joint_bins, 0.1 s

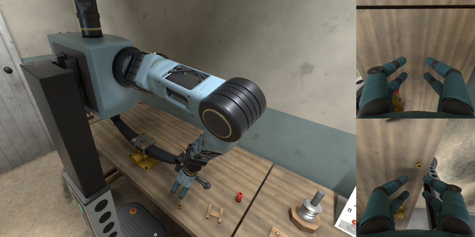R joints 55 100 -127 128 -127 28 27, 127 -329 108, -5 24 -97, -98 -21 0, 28, tips 19 -22 131, 19 22 131, -19 22 131, -19 -22 131. L joints 84 82 -120 103 -100 54 24, 366 426 159, 0 -1 -100, 100 -1 0, 36, tips 19 26 131, 19 -26 131, -19 -26 131, -19 25 131. Torso joints 891. Base. Camera -245 -627 740, 64 56 -52, 66 -75 2

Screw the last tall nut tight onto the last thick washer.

124 116 125 121 110 124 149 64 128 128 128 128 128 128 128 128 128 128 128 128 128 128 128 128 128 128 128 82 128 128 128 128 128 128 128 128 128 128 128 128 128 128 128 128
